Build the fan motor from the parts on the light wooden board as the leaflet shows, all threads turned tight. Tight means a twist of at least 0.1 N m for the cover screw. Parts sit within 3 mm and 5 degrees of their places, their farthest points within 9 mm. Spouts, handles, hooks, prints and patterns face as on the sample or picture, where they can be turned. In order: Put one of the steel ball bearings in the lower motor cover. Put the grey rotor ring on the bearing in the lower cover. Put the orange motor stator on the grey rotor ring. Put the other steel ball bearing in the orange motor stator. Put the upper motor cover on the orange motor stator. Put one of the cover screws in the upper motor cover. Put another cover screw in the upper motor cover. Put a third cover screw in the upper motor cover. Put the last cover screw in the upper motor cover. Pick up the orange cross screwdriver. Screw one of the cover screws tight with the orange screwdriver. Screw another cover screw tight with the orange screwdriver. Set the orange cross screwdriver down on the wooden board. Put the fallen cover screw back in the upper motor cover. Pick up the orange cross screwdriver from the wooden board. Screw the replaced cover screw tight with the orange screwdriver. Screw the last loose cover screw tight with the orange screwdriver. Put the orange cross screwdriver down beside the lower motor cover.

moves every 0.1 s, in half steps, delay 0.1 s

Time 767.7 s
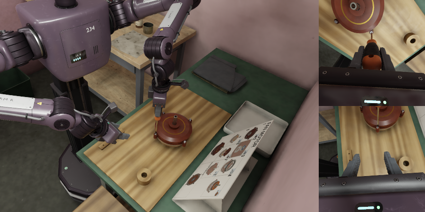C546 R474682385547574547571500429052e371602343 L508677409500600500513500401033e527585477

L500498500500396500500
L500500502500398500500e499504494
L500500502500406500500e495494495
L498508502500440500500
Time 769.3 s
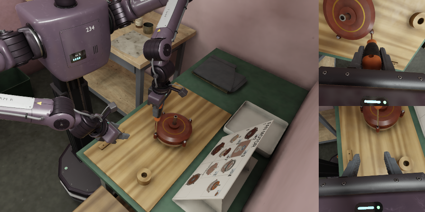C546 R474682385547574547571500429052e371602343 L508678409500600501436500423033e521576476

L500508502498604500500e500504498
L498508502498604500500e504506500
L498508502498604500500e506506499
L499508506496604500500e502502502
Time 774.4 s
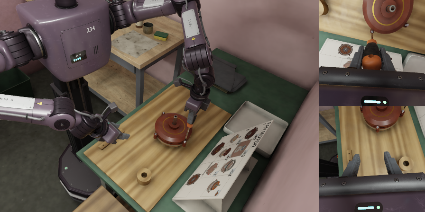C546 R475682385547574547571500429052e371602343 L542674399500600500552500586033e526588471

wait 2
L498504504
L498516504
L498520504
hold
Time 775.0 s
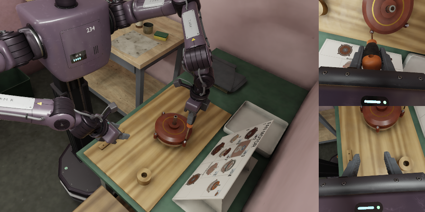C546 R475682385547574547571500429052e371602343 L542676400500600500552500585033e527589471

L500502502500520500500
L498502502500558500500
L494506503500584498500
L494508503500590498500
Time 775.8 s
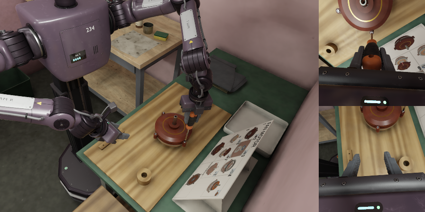C546 R474682385547574547571500429052e371602343 L541678399500600500600500503033e524585470

L498508502500590500500
L498508502500592500500
L498508502500592500500
L498510504498592500500
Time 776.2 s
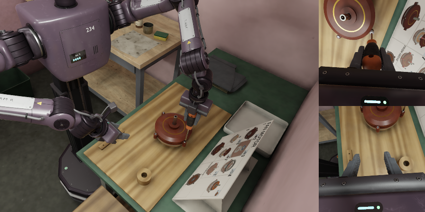C546 R474682385547574547571500429052e371602343 L541678399500600500584500445033e523583469

L495508507498592498500
L494508503500590498500
L498508502500590500500
L500508502500592502500
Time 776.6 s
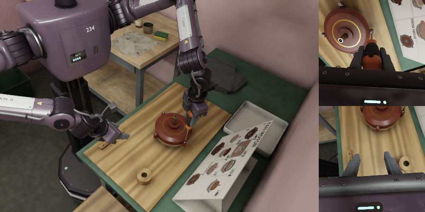C546 R474682385547574547571500429052e371602343 L540678400500600500520500402033e519578468

L498508502500592500500
L499508506498592500500
L499508506498592500500
L499508506498592500500
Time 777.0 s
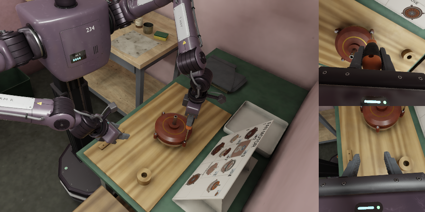C546 R474682385547574547571500429052e371602343 L541678400500600500452500412033e516574467

L498508502500592500500
L498508502500590500500
L500508502500590502500
L500508504498592502500
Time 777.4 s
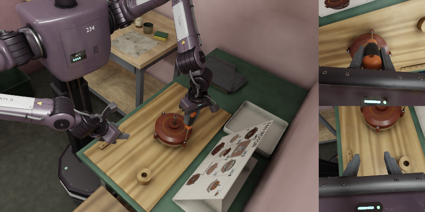C546 R474682385547574547571500429052e371602343 L541678400501600501410501456033e515574466

L498508504498592500500
L498508504498592500500
L500508502500592502500
L500508502500592502500
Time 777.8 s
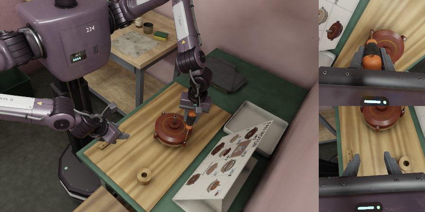C546 R474682385547574547571500429052e371602343 L541678400501600500406501533033e516574466

L500508502500592502500
L500508504498590502500
L498508504498590500500
L498508502500592500500
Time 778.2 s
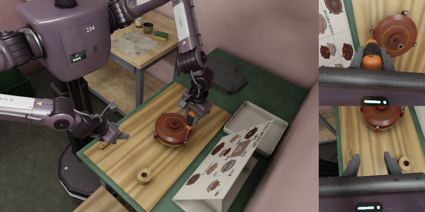C546 R474682385547574547571500429052e371602343 L541678400500600500449500586033e516574467

L500508502500592502500
L500508502500570502500
L496508502500532500500
L496508504500508500500
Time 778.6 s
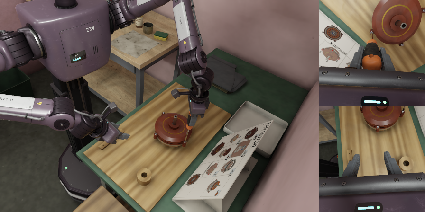C546 R474682385547574547571500429052e371602343 L542678400500600500505500600033e516574466

L498508504
hold
L498504502
L498494502
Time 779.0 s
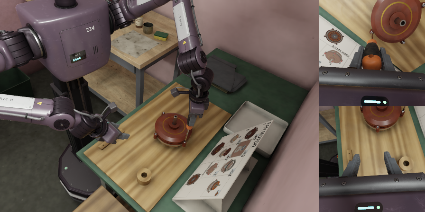C546 R474682385547574547571500429052e371602343 L542678400500600500506500600033e516574466

L498490502500476500500e519520506
L496492504498434500500e544552517
L499496506500406500500e544560515
L501498508500398502500
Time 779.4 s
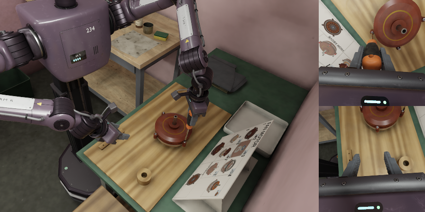C546 R474682385547574547571500429052e370602343 L541677400500600500464500593033e523582470

L498498504500396500500
L496500502500396500500
L496498500500398500500e505516495
L496498500500398500500
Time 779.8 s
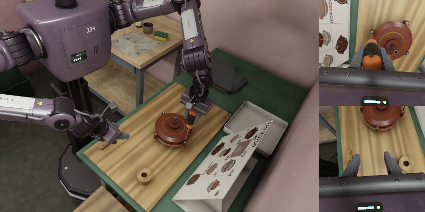C546 R475682385547574547571500429052e371602343 L541677400500600500408500540033e526587472

L496498502500398500500
L496500502500398500500e504512496
L498498502500398500500e499502492
L496498500500398500500e497502492
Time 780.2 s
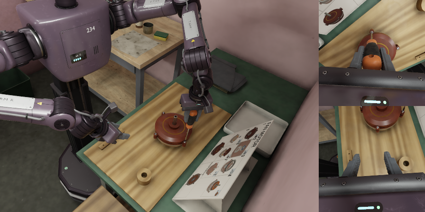C546 R475682385547574547571500429052e371602343 L541677400500600500407500463033e527589472

L494500501500396498500e497502492
L498498500500398500500e499504490
L498496500500398500500e497500490
L498500502500396500500e497502490
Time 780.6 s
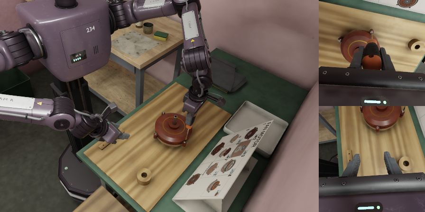C546 R475682385547574547571500429052e371602343 L541677400500600500461500408033e527589472

L498500500500396500500e497504490
L500498500500398500500e497502490
L500498502500398500500e499504492
L500498502500396500500e499504492
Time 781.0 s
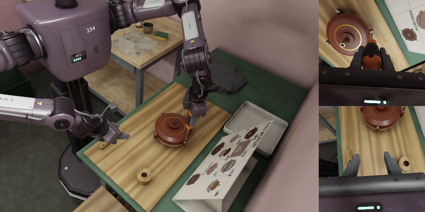C546 R475682385547574547571500429052e371602343 L541677399500600500529500404033e527589471

L500498502500396500500e499506490
L500498502500398500500e497502490
L500498502500398500500e497502492
L500498502500398500500e497502492
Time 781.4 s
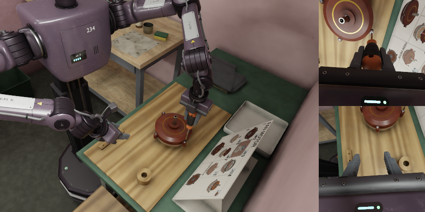C546 R475682385547574547571500429052e371602343 L541677399500600500593500462033e527589471

L498504502500420500500
L498512502500462500500
L498514504500514500500
L498510502500566500500e493492491
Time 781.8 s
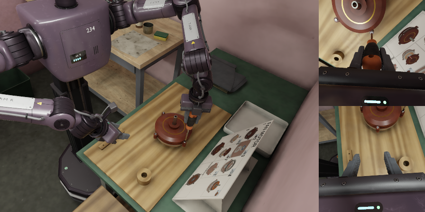C546 R474682385547574547571500429052e371602343 L541678399500600500600500491033e527590471

L498510502500596500500e491488489
L498510502500604500500e493492493
L498510502500606500500e493490495
L498510502500606500500e491488495
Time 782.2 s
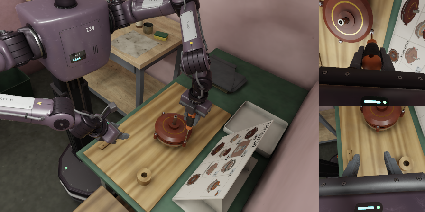C546 R474682385547574547571500429052e371602343 L541678399500600500567500426033e525587469

L499510506498606500500e498498498
L499510506498606500500e502504502
L499510506498606500500e502504498
L498510502500606500500e504510500
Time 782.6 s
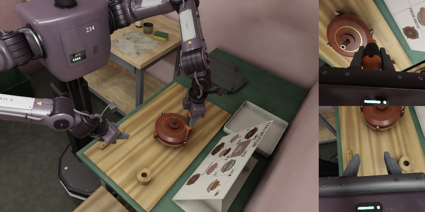C546 R474682385547574547571500429052e371602343 L541678400500600500504500400033e525585470

L498510502500606500500
L499510506498606500500e502504500
L498510504498606500500e502504502
L499510506498604500500e504508502
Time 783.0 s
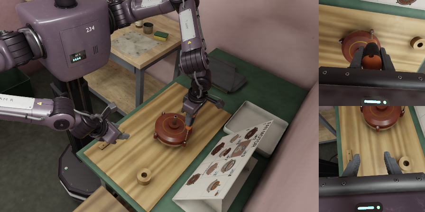C546 R474682385547574547571500429052e371602343 L541678400500600501425501434033e524585470

L503510506498606502500e506512499
L503510506498606502500e504508498
L498508502500606500500e502506498
L498508502500606500500e502508496
